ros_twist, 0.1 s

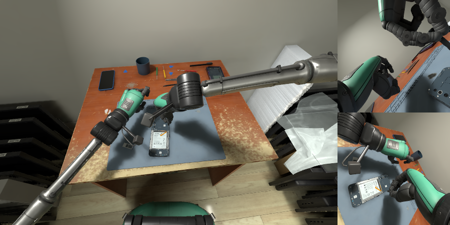R 428 8 846, -3 -12 -99, 79 60 -10, 0, tips 13 38 124, 21 48 122, 4 54 123, -9 33 67, -19 34 62. L 549 95 825, 73 -26 -63, -52 38 -76, 10, tips 17 -29 107, 18 -65 108, 6 -43 74, -10 -40 66, -21 -40 60. Base. Head 0 44. Camera 148 0 1258, 60 0 -80, 0 -100 0

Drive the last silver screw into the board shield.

right_twist: {linear: {x: -0.008, y: -0.009, z: 0.000}, angular: {x: 0.01, y: -0.05, z: 1.71}}
right_gripper: {position: 0.000}
right_thumb: {thumb_x: 0.000, thumb_y: 0.000, thumb_z: 0.000}
right_index: {index_x: 0.000, index_y: 0.000, index_z: 0.000}
right_middle: {middle_x: 0.000, middle_y: 0.000, middle_z: 0.000}
right_ring: {ring_x: 0.000, ring_y: 0.000, ring_z: 0.000}
right_little: {little_x: 0.000, little_y: 0.000, little_z: 0.000}
left_twist: {linear: {x: 0.000, y: 0.000, z: 0.000}, angular: {x: 0.00, y: 0.00, z: 0.00}}
left_gripper: {position: 0.010}
left_thumb: {thumb_x: 0.000, thumb_y: 0.000, thumb_z: 0.000}
left_index: {index_x: 0.000, index_y: 0.000, index_z: 0.000}
left_middle: {middle_x: 0.000, middle_y: 0.000, middle_z: 0.000}
left_ring: {ring_x: 0.000, ring_y: 0.000, ring_z: 0.000}
left_little: {little_x: 0.000, little_y: 0.000, little_z: 0.000}
cmd_vel: {linear: {x: 0.000, y: 0.000}, angular: {z: 0.00}}
head: {pan: 0.00, tilt: 0.00}
